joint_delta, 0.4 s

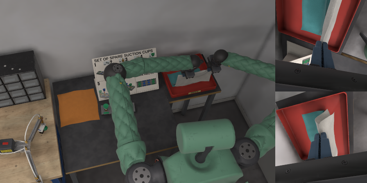R joints 104 69 -112 113 -103 67 -43, 754 -432 1033, 31 0 -95, -95 0 -31, 2. L joints 98 3 -104 91 80 -75 1, 753 -257 1031, 30 0 -95, -95 0 -30, 2. Torso joints 736. Base. Camera -329 409 2602, 54 -18 -82, -26 -96 4

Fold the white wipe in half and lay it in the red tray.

R482438496400486430482498 L488484483403458541437499 B500500500
